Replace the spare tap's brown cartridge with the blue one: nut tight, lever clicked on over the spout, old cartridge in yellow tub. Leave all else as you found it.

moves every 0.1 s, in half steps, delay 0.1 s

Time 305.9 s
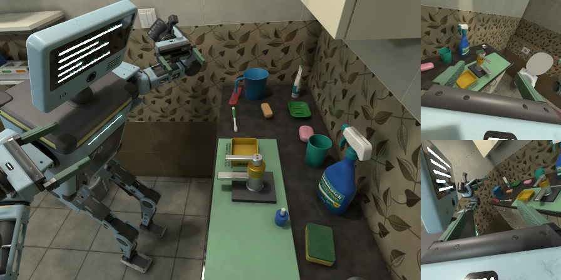C542 R421580346563507577569539440110e367647280 L480577429550529418415497447111e469615526

hold
B505499504
B517498513
B533496525
B546494534
B553493538
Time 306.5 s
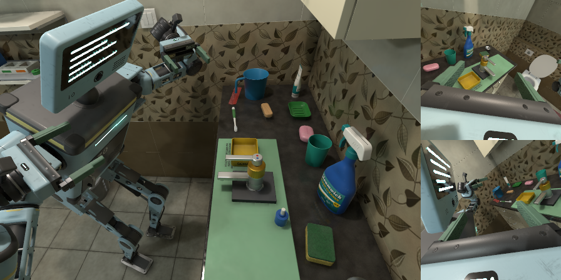C542 R436579344558507581573539444110e387647275 L490577431555529422419497442111e472615527

B552494538
B545495533
B531496524
B514498511
hold
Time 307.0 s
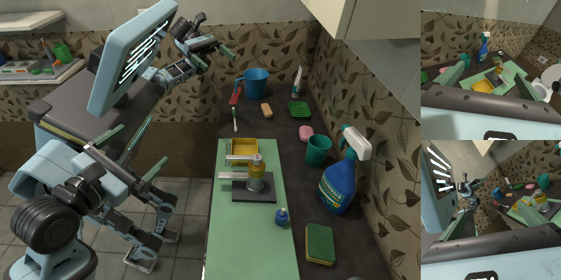C542 R463580342549507587578540452110e419647269 L508578434563529428425496434111e479615528

hold
hold
hold
hold
hold
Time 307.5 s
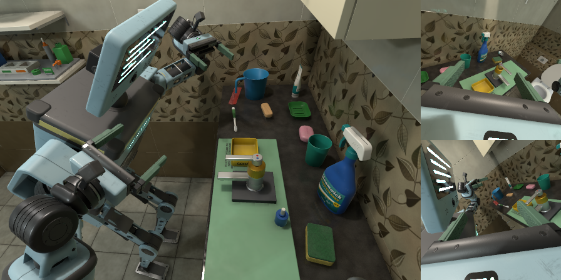C542 R462580342550507587578540452110e420647269 L506577434563529428425496434111e479615528

hold
hold
hold
hold
R504500502499500501500
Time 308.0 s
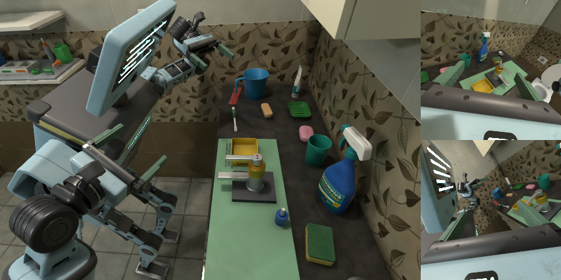C542 R462580342549507587578539452110e420647269 L506577434563529428425497434111e479615528

R511502503497502503500
R517504503497502503500e508492500
R521506505497502506500e514492501
R528508507495504507500e516486499
R532510508493506507500e514480498
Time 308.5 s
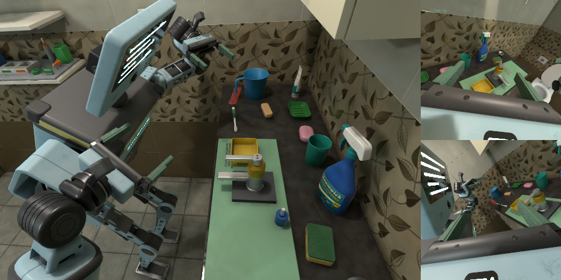C542 R467581344551512585576541449110e422644268 L506577434563529428425497434111e479615528

R538512509491508508500e517478498
R542514510491508511500e516474496
R546518509488510511500e519470496
R552520509488512511500e519470496
R555524506487514512500e514466495
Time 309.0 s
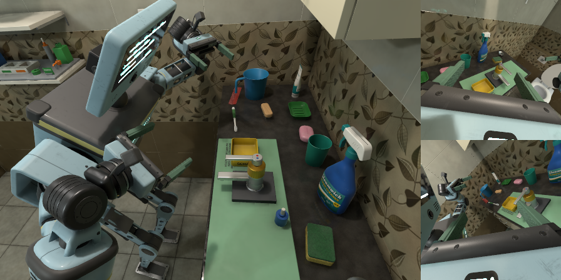C542 R477585346555523580568542440110e426639268 L506577434563529428425497434111e479615528

R558526504485516511500e512462495
R557530499483518511500e513462496
R558532495483520511500e514462498
R560534491483522511500e510460496
R560536485483524511500e507458496
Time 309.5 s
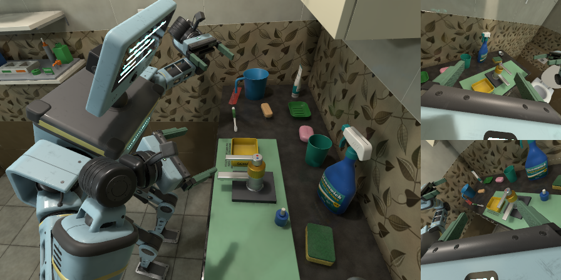C542 R493593346563540566553539425110e430629267 L506577434563529428425497434111e479615528

R559536478481524509500e506458497
R555536471480526508500e504458499
R552534465480526508500e504462499
R548532461481526506500e503462500
R547530456480526505500e497460497
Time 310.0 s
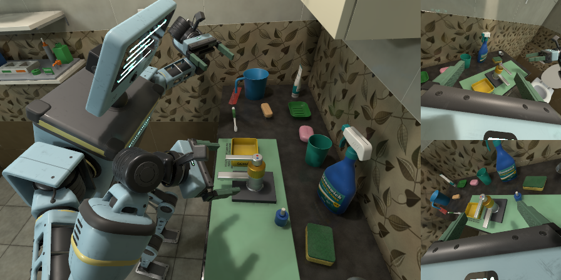C542 R509603338573557539529526408110e432617266 L506577434563529428425497434111e479615528

R541528451480526502500e494466497
R536526450483526502500e497470500
R530522450483524502500e497472500
R527516450484522501500e493470498
R523514451487520501500e493476498
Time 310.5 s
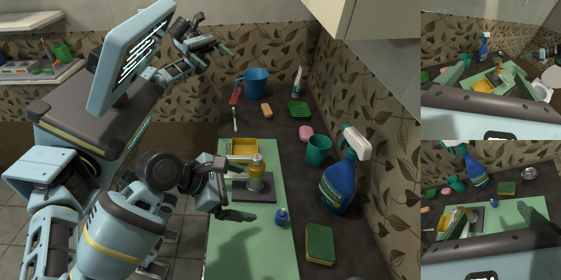C542 R519609325577563512506511401110e431608266 L506577434563529428425496434111e479615528

R519512455487518501500e496484498
R514510459489516500500e494486500
R511508465492514500500e494486500
R508506473492510500500e494486500
R505504482494508500500
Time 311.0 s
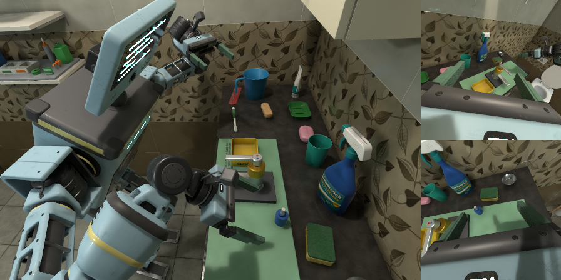C542 R522612315577563496493502400110e429605266 L506577434563529428425497434111e478615529

R503502489
hold
hold
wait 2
L507514475503494503460
L516530447505486506460
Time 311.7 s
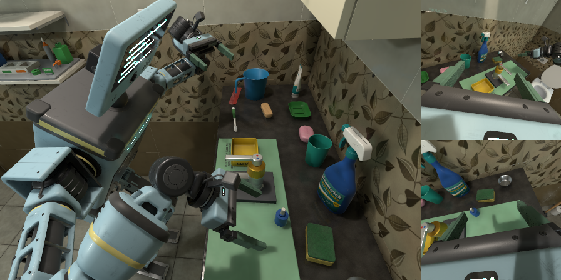C542 R523612313577563493491500400110e429604265 L506577434563529428425497434111e479615528

L523542424508482509460
L527548415508478512464
L527550412508476512500
L526550410508476512500
L526550410508478512500
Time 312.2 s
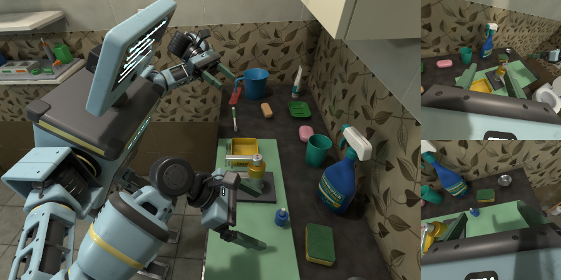C542 R523612313577563493491500400110e429604266 L513589413572540443440495420060e500609500

L526552410511478512500
L526550413511478512500e525468398
L525552412508476512500e516454406
L525552412508476512500e506456404
L523550413508478512500e501462404
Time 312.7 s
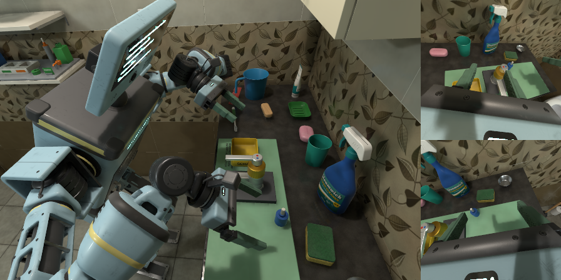C542 R523612313577563493491500400110e429604266 L520603388577553463459497409060e506600472

L524544420508480512500e495468409
R500498500 L520540430507482510500e493482419
L515530448504488507500
L510518466503492506500
L505510485
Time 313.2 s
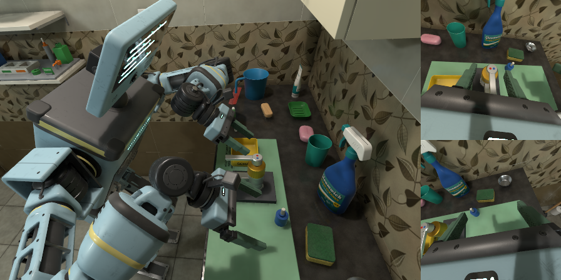C542 R523612313577563493491500400110e429604266 L525614370577561479474500403060e505596453

hold
R500500500
hold
L503502500
L510518499
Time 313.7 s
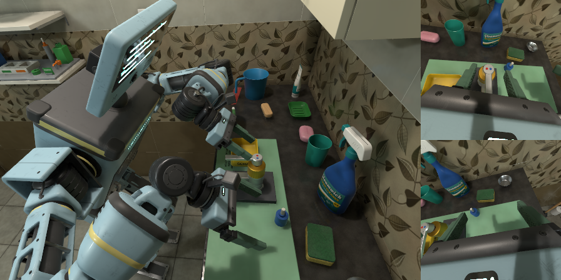C542 R523612313577563493491500400110e429604266 L525614369576562480475500403060e505596452

L520536498
L527544497500498500500
L526544495
L520534495
L514524498
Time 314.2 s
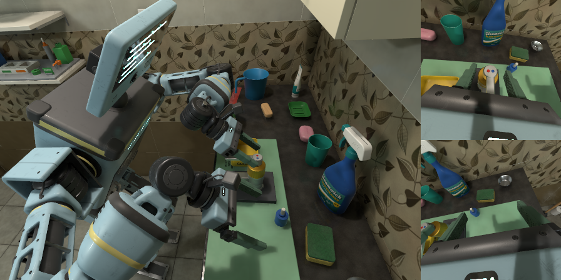C542 R523612313577563493491500400110e429604265 L530623368576562481476500403060e506601453

L507512499
hold
hold
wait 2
R500500500500500500460 L500498500500500500460
L500498500500500500460
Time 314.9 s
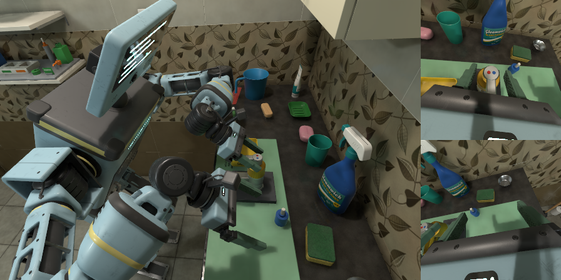C542 R523612313577563493491500400110e429604265 L532626368576562481476500403060e506603453

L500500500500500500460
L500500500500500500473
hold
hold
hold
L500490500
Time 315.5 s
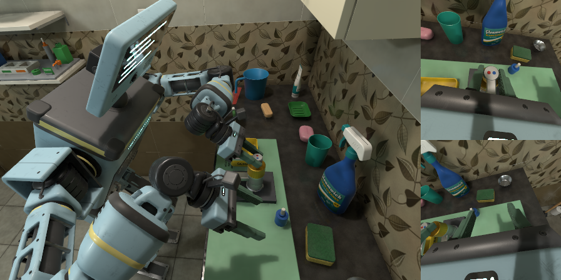C542 R523612313577563493491500400070e429604265 L532626368576562481476500403032e506603453

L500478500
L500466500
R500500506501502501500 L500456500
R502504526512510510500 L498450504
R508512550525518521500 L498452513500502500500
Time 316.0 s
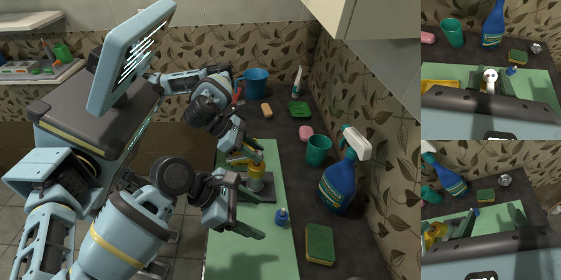C542 R523612314577564493489502401070e430604266 L532619368576562481476500403032e506600453

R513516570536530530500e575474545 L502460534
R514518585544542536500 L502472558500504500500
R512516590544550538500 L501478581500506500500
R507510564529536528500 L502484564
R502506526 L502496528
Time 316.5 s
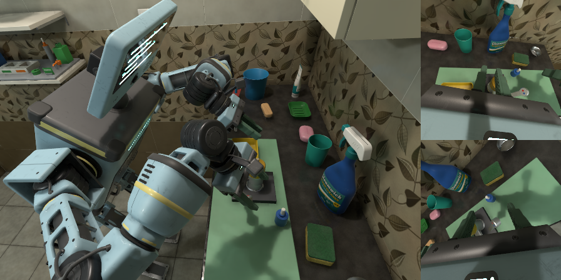C542 R526617335551586498451527417070e452598281 L533609383576561478472500404019e506596467

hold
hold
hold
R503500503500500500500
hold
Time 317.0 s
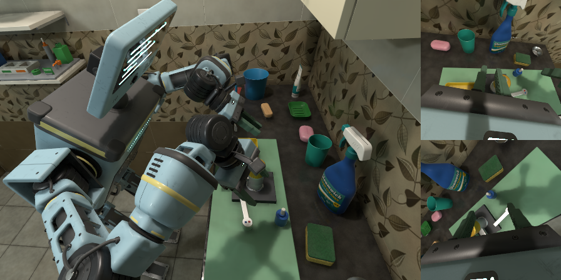C542 R526617335551586498450527418070e452598281 L533609383576562478472500404019e506597468

hold
R502504517507512507500 L499496525500502500540
R504508537515526516500 L501490554500504500540
R506510557522542523500 L504484581500506500539
R509510565526554528500 L502482593500506500500
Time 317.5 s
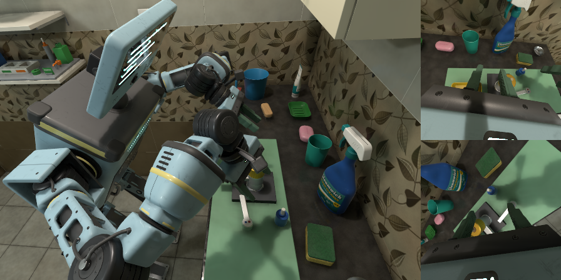C542 R527618340544590498438529427070e456597285 L533608390575561477470500404043e506597473

R509512568526560531500 L501482598500506500500
R509512568521560532500e545478575 L499482596500508500500
R507512567514562530500e537466578 L501482595500508500500
R506510565510564529500e531464580 L501482595500506500500
R506510557508566526500e523468574 L501484589500506503500
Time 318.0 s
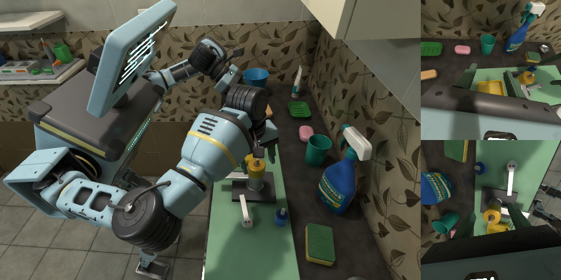C542 R529621359516599500403515479070e469592304 L533603417574561471464500407061e499600500

R505506544505566520500e516470564 L501484581501506501500
R504504531502558514500e509478548 L500486562500504500500
R502502520501544510500e506488533 L500492541
R503500509501524504500 L501496518500502500500
hold
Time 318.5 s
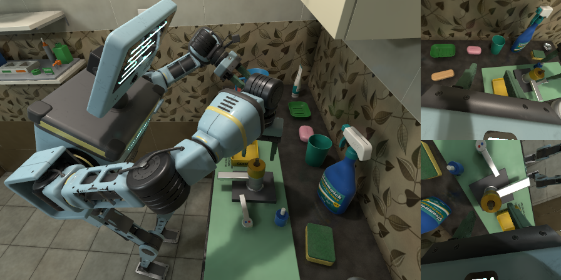C542 R530623368500600499404500530070e473586320 L533600434572561469460500408061e488603518

L500500500
L500500500
R499506499
R499526499
R497548497
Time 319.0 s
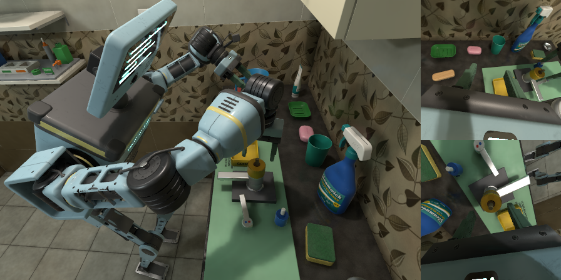C542 R530624368500600500405501530070e473586320 L533600434572561468460500408061e487603519

R497558497
R497558497
R500546500
R500532500
R500516500
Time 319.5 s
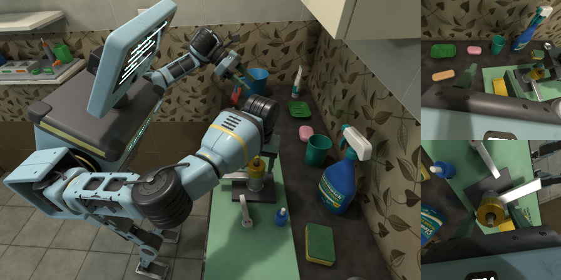C542 R530638368500600499405501530070e474593316 L533600434572561468460500408061e488603519

hold
hold
hold
R500500500501500501472
hold
hold
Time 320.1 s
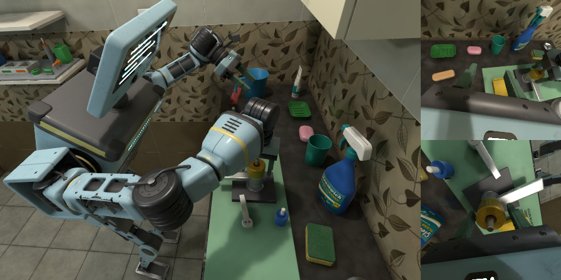C542 R530639368500600500405500530062e474594316 L533600434572561468460500408061e488603519

hold
hold
hold
R500500500500488500500
R500498500500468500500
R500498500500442500500
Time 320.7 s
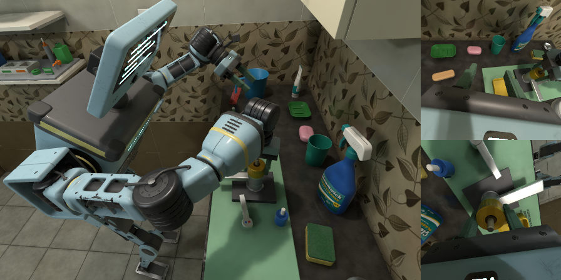C542 R530639368500600500403500525053e474594316 L533600434572561468460500408061e488603519

R500498500500416500500
R500498500500398500500
R500498500500390500500
R500498500500388500500
R500498500500386500500
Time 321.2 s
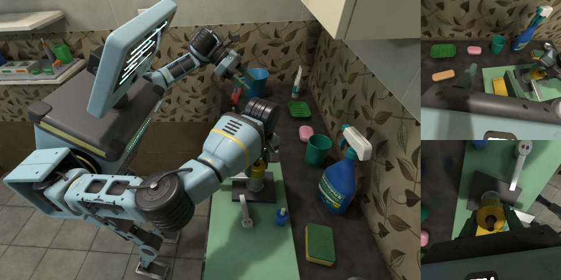C542 R530639368500600500417500444053e474596316 L533600434572561468460500408061e488603519

R500498500500384500500
R501498501500386500500
R501498501501386501500
R501498501501388501500
R501498501501386501500e499498501
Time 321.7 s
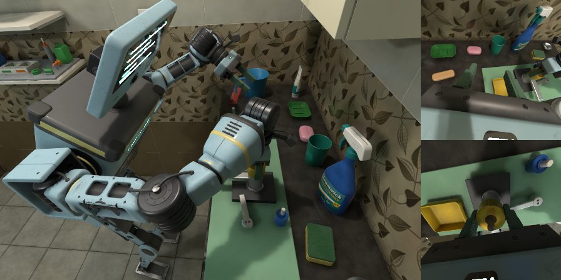C542 R530639368500600499508499400053e475598316 L533600434572561468460500408061e488603519

R501498501501386501500 Le499498501
R501498501501386501500
R501498501501388501500
R501498501501386501500
R501500501501386501500
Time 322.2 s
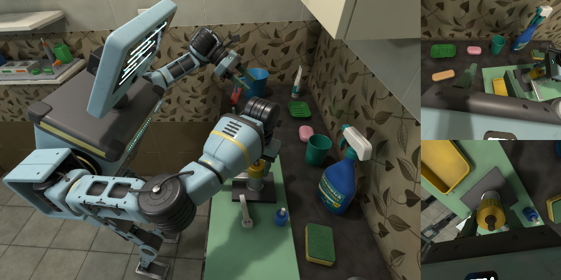C542 R530639368500600499591500458053e475598316 L533600434572561468460500408061e487603519

R501500501501386501500
R500500500501388501500
R499500501501388501500
R499500501501386501500
R499500501501384501500
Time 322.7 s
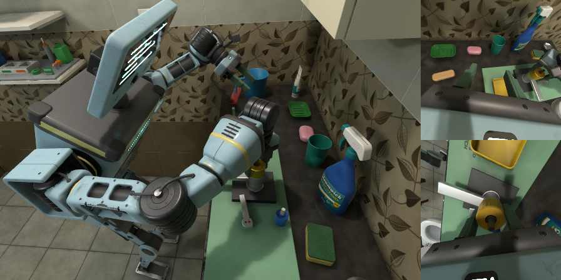C542 R530638368501600500575500566053e475601316 L533600434572561468460500408061e487603519

R500500500500386503500
R500500500500388503500
R500500500500386503500
R500500500500394503500
R500500500499408501500
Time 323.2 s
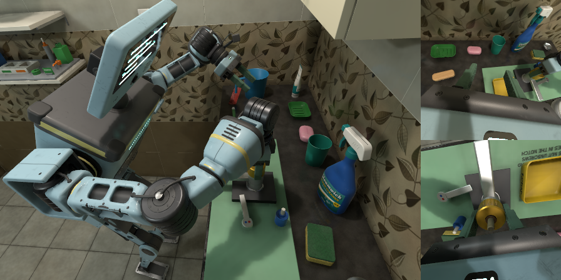C542 R530638368500600500490500599053e476602316 L533600434572561468460500408061e487603519

R500500500499438501500
R500500500499470501500
hold
hold
R500500500499500501510
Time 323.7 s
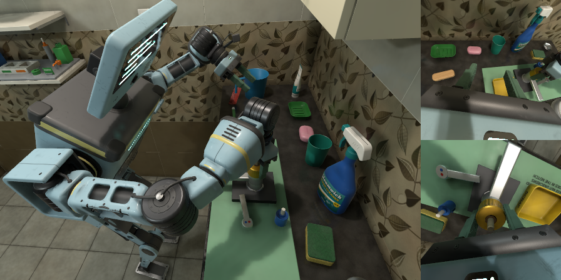C542 R530638368500600500454500589053e476602316 L533600434572561468460500408061e487603519

R500500500499500501509
hold
hold
R500500500500506500500
R500500500500532500500e500494497
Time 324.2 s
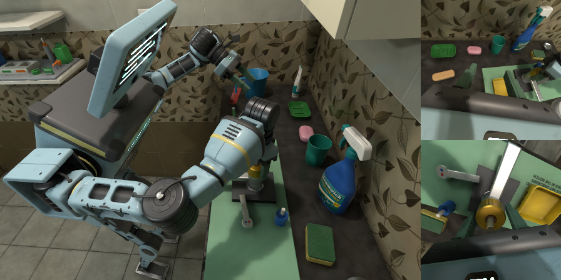C542 R530638368500600500454500589062e476602316 L533600434572561468460500408061e487603519

R500500500500562500500e494476497 Le499498501
R500500500500588500500
R500500500500604500500
R500498500500610500500e499486501
R500498500500614500500
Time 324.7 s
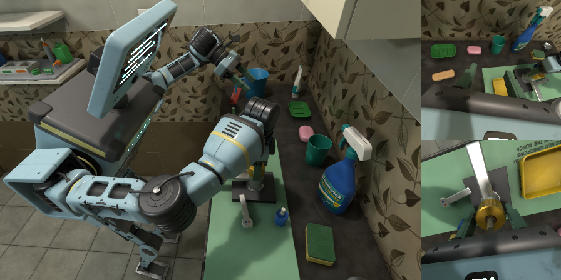C542 R530638368500600500533500594062e475598316 L533600434572561468460500408061e487602519

R500500500500614500500
R500500500500612500500
R500500500500612500500
R500500500500614500500
R500500500499612501500
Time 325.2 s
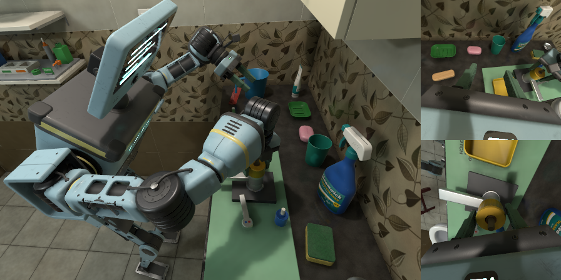C542 R530638368500600500596500528062e475596316 L533600434572561468460500408061e487602519

R500500500499612501500
R500500500499614499500
R500500500499612499500
R500500500500612500500e496488498
R500500500500614500500
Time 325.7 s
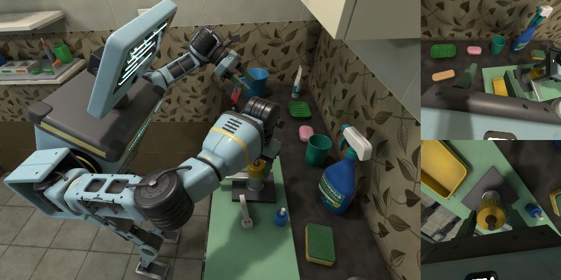C542 R530638368500600500565500424062e474594316 L533600434572561468460500408061e487602519

R500500500500612500500
R500500500500612500500
R500500500500612500500
R500500500499612501500
R500500500499612501500e496482504
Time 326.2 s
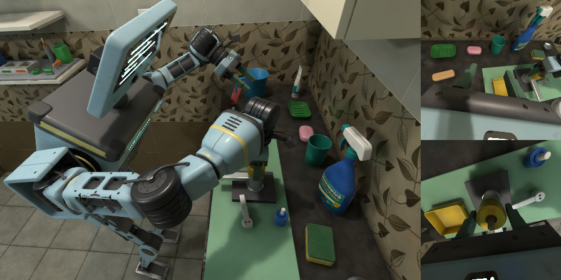C542 R530639368500600500477500403062e474592316 L533600434572561468460500408061e487602519

R500500500499610499500
R500500500499596499500
R500500500500578500500
R500500500500546500500
R500500500500516500500
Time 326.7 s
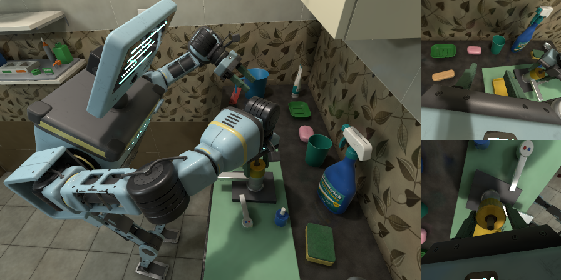C542 R530638368500600500411500454062e473588317 L533600434572561468460500408061e487602519

hold
hold
R500500500500500500480
hold
hold
hold
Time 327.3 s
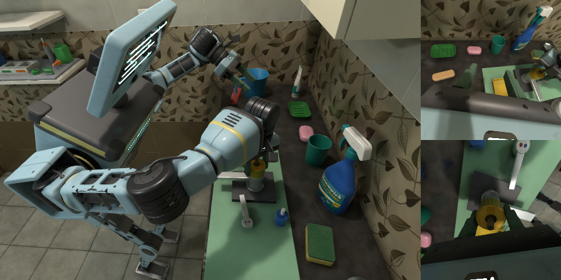C542 R530638368500600500410500457053e473588317 L533600434572561468460500408061e487602519

R500500500500482500500
R500500500500454500500
R500500500500424500500
R500500500500402500500
R500500500501392501500
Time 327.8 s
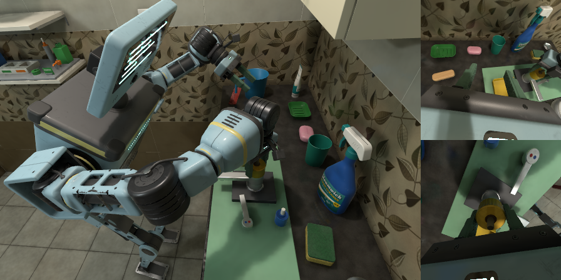C542 R530638368500600500428500430053e473590316 L533600434572561468460500408061e487602519

R500500500501390501500
R501500501500388500500
R501500501500390500500
R501500501501390501500e500506500
R501500501501390501500
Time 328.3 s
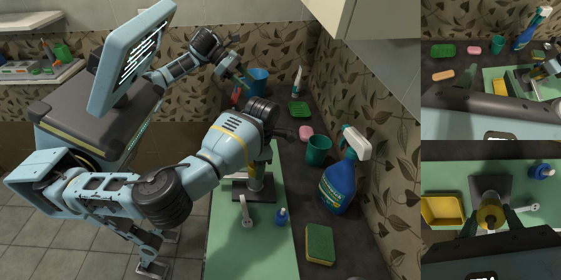C542 R530638368500600499522499402053e474593316 L533600434572561468460500408061e487602519

R501500501503388500500
R501500501503388500500
R501500501501388501500
R501500501501388501500
R500500503501388501500
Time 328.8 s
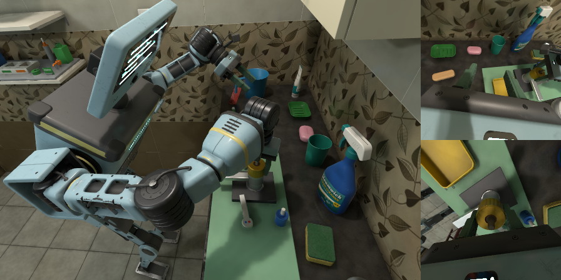C542 R530638368500600499595500468053e474595316 L533600434572561468460500408061e487602519

R500500503501390501500e500502500
R500500503501388501500
R500500503501388501500
R500500503501388501500
R499500501501388501500
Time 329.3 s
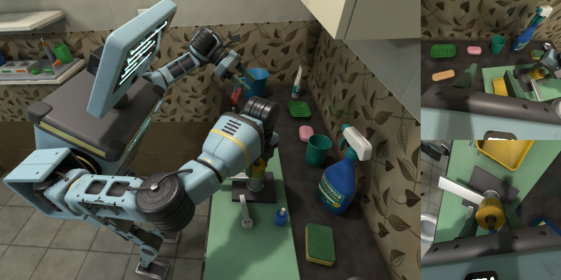C542 R530638368501600499576500565053e475597316 L533600434572561468460500408061e487602519

R499500501500388503500
R499500501500386503500
R499500501500396503500
R499500501501412501500
R499500501500438500500
